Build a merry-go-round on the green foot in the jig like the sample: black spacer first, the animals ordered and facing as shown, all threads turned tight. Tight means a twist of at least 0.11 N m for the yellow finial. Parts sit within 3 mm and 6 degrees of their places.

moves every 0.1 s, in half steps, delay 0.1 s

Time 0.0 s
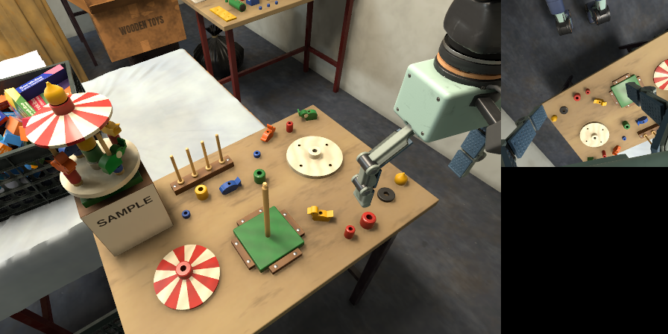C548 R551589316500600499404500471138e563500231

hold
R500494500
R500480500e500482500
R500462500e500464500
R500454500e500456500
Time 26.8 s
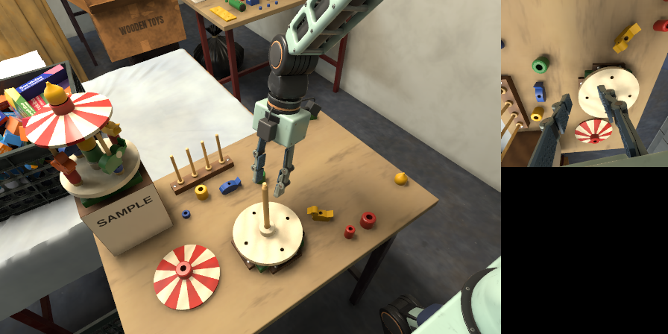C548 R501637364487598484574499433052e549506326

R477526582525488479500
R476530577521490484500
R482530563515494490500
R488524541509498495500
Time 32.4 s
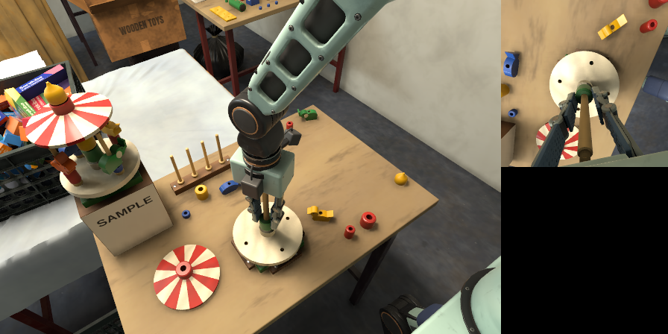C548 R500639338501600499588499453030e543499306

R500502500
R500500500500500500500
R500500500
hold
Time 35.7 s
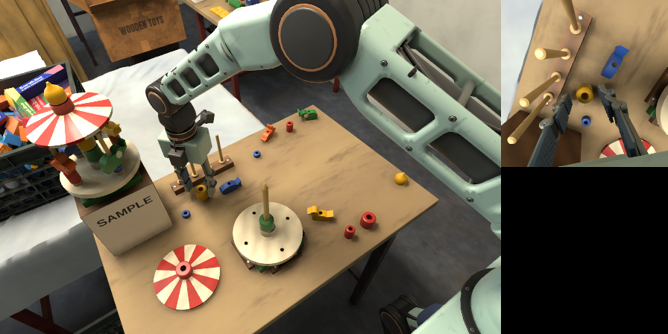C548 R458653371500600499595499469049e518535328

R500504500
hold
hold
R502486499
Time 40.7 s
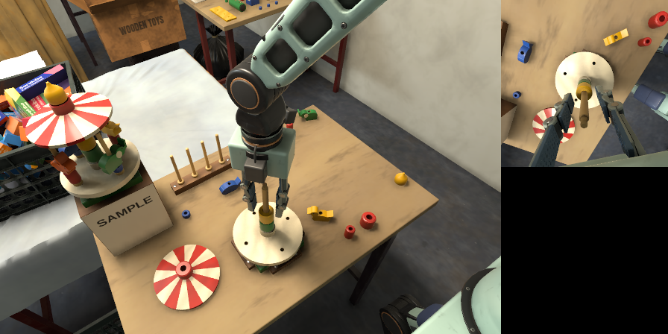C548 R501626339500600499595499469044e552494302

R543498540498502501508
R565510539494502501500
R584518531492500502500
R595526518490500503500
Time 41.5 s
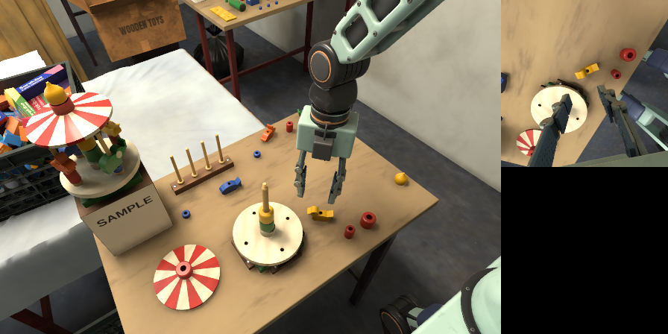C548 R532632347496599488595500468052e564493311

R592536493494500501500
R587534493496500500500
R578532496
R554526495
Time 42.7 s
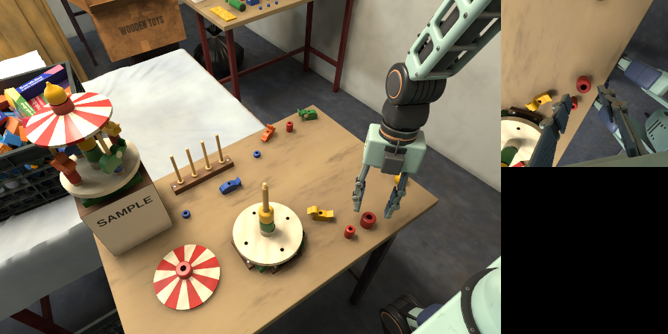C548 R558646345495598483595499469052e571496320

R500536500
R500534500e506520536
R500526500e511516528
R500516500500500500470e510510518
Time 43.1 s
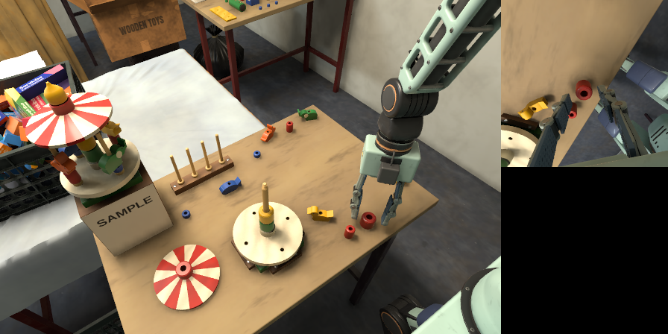C548 R558652345495598482595499469052e572501327

R500508500
hold
hold
hold
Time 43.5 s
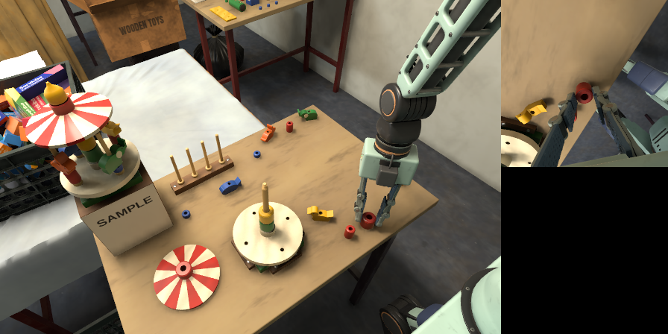C548 R558653345495598482595499470030e572501329

hold
hold
R499484498
R495466498
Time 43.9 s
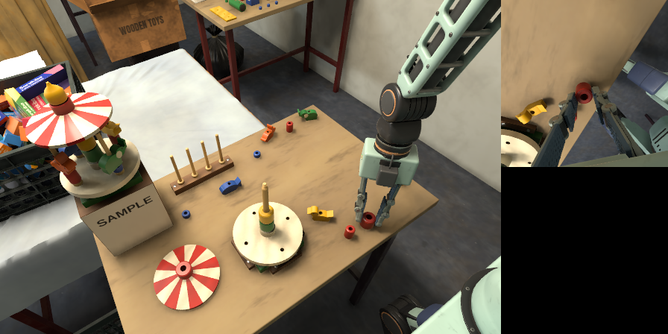C548 R558650345495598483595499469030e572501327

R480446497
R463432495
R447422495
R434422493
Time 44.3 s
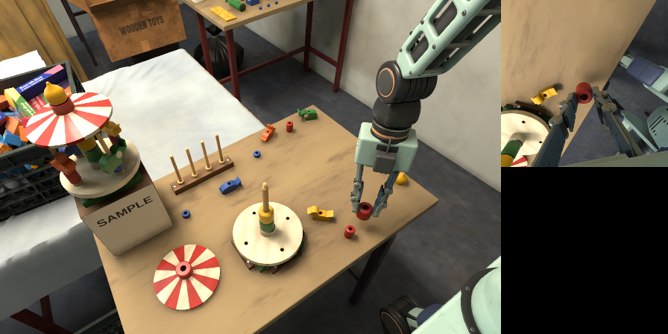C548 R551637345495598483595499469030e572493314

R429424491
R423426492
R422428491
R419430490
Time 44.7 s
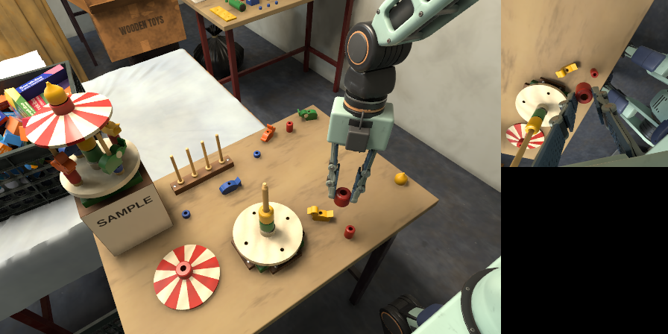C548 R533619342496598483595499470030e571489302

R419432490
R416434489
R415438490
R415442490
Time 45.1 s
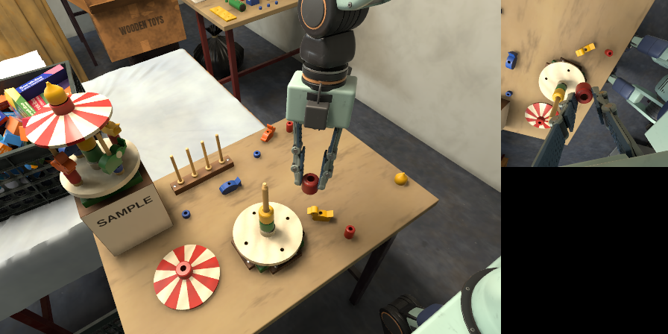C548 R517606340496598483595499470030e569488298

R422452491
R430462493
R447480495
R469496497
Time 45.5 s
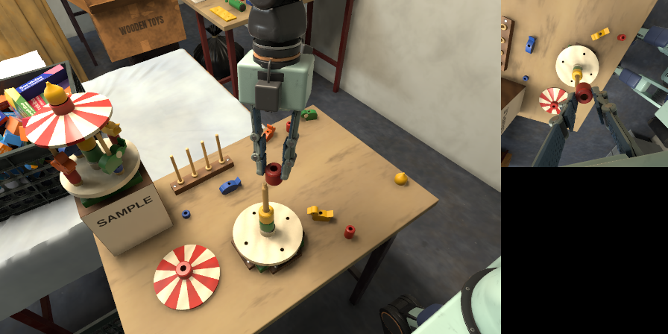C548 R502598338496598483595498470030e565489300

R486502499
hold
hold
R500500500
R500502500
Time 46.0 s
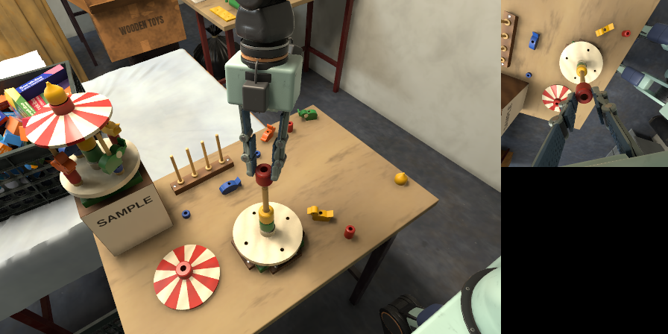C548 R500599338496598482595499470030e564490300

R500512500501500502500
R500526500
R500534500
R500538500
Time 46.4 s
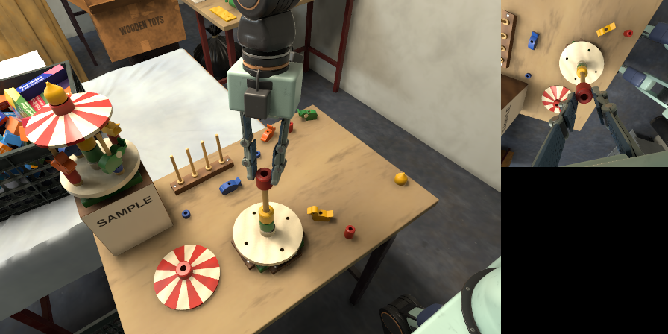C548 R500603338495598483595500470030e563490302

R500548500
R500558500
R498560501
R500558500
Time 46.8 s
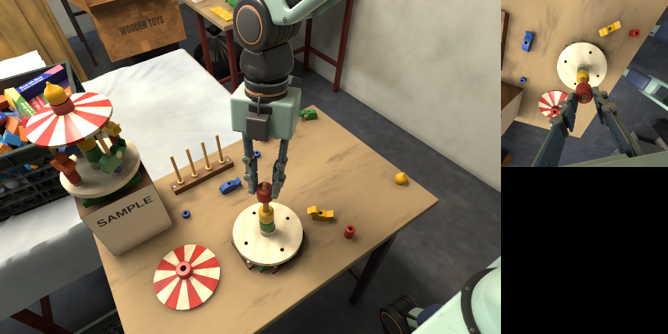C548 R500615338495598482595499470030e559493307

R500544500
R502528499
R502514499
R500508500500500500514
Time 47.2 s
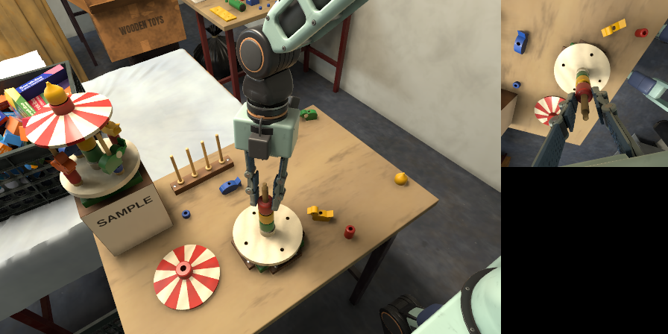C548 R500622338495598483595500470030e557495311

hold
hold
hold
hold
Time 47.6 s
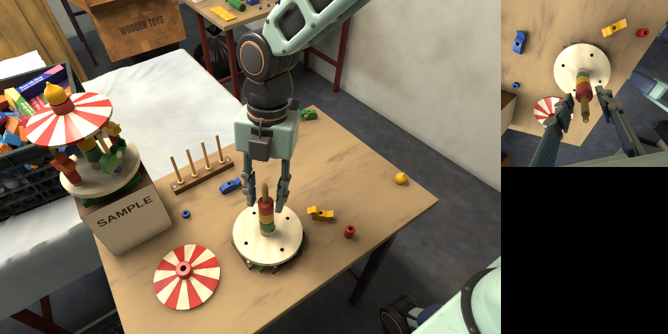C548 R500622338495598483595500470044e557495311

hold
R500484500
R501470502
R504466511
R508470523
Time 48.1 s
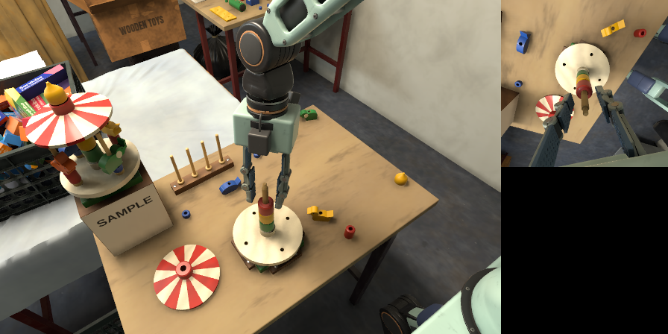C548 R500617339495598483595500470044e559494309

R509476550
R508482576502502499484
R494494592504500498500
R478504597505500497500e469532547
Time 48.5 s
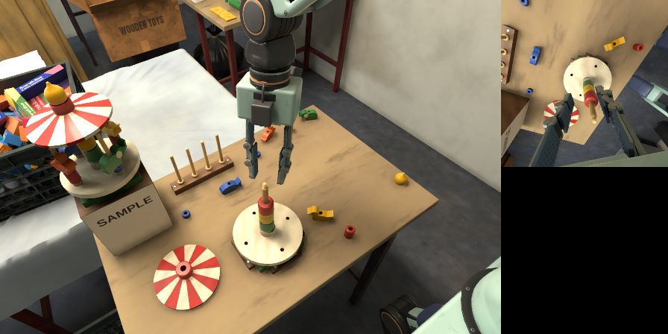C548 R501614353495599484595500469044e558496314

R467510601510500497500
R457512597512500498500
R451516593514500497500
R449518590512500498500
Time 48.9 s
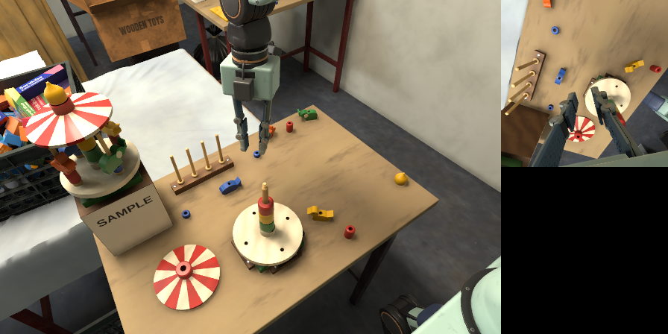C548 R493616375498600490595499469028e549506325

R438520587512500498500
R436522579511500499500
R433522565509500500500
R434520550507502501500
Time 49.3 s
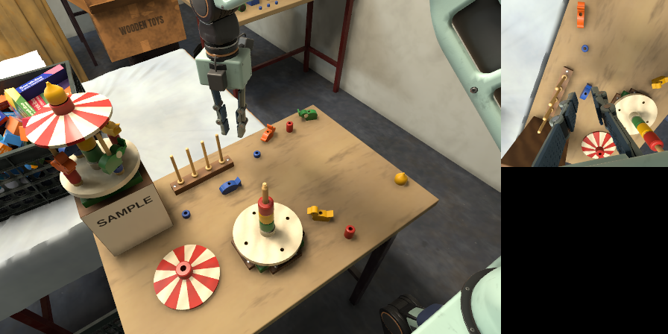C548 R479621392500600497595499469028e538521335

R444516531504500500500
R459512516
R478506505503500501500
hold
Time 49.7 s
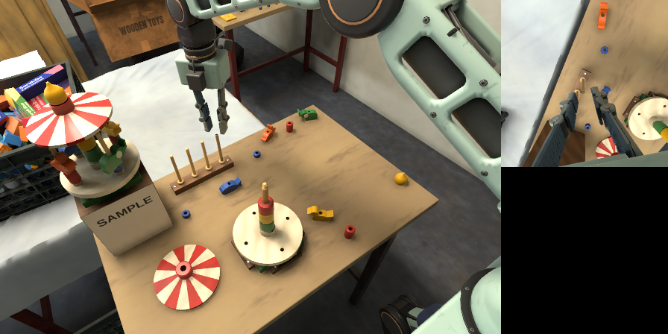C548 R470624396501600498595499469028e531530338

hold
hold
R500510500
R500522500
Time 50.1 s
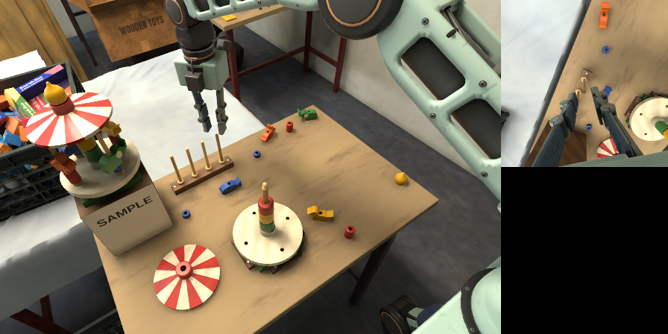C548 R470624396501600499595499469028e531530338

R500534500
R500538500
R500534500
R500524500
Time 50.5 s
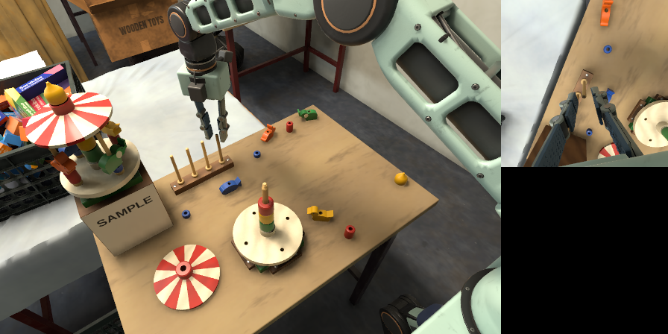C548 R470632396501600499595499469028e530533339

R500516500
R500510500501500502472
hold
R500502500500500500500
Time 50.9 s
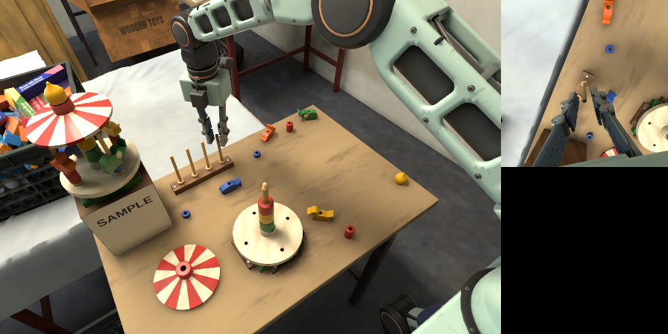C548 R470634396500600499595500469015e530533339

hold
hold
R500486500
R501470497
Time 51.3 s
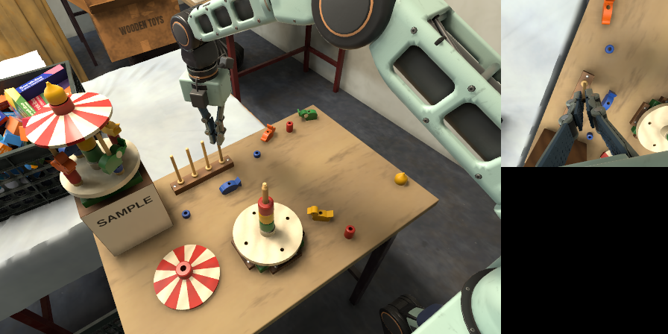C548 R470633396500600499595499469007e530533339

R508460486
R519460471
R536464450499500498500
R554470432e536418450
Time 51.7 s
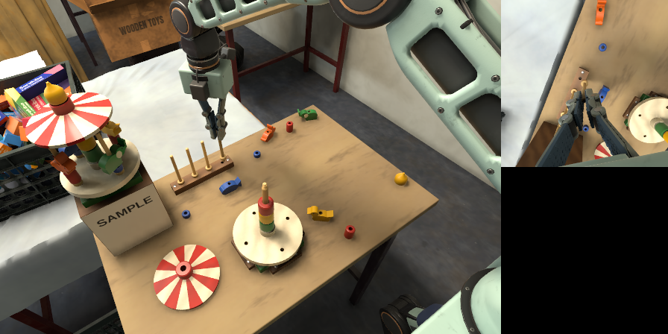C548 R475625390500600499595500469006e535523334

R564480421
R568486421
R574492423
R576494422
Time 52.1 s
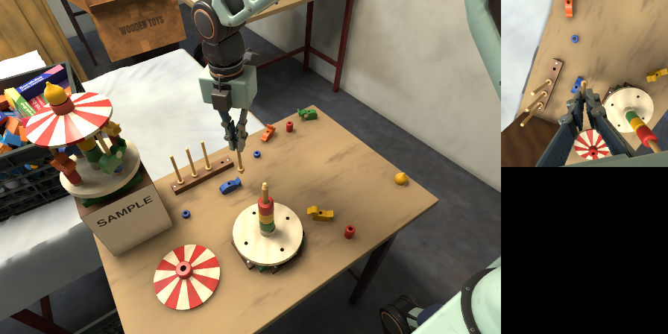C548 R489621373500600500595500469007e545506322

R576498422
R572500419
R565502416
R556502412
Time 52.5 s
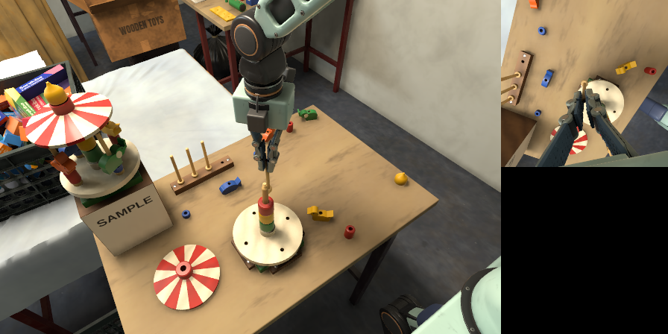C548 R505621356500600500595500469007e556495310

R542504406
R526506399
R502508405
R484508417
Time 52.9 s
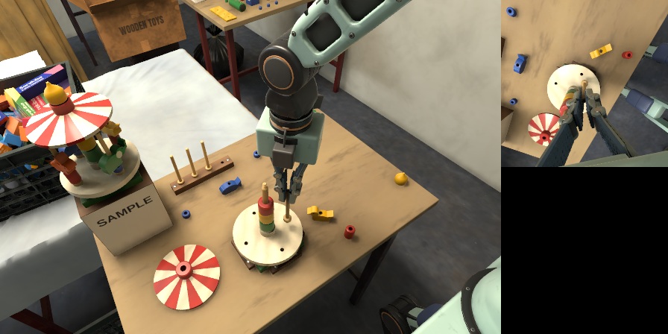C548 R511622335501600500595499469007e561490299

R477506442
R481506462
R489504483
hold
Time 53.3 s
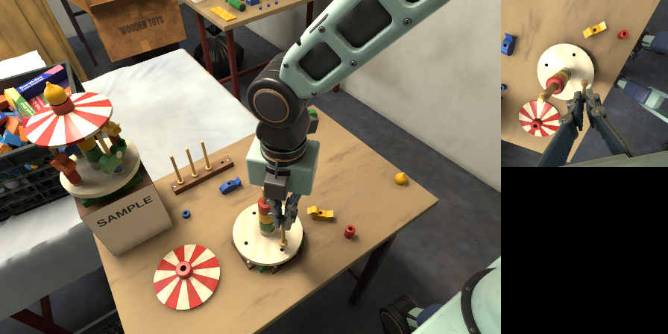C548 R507623326501600499595499469007e560490297

hold
hold
R500510500
R500520500501500502500
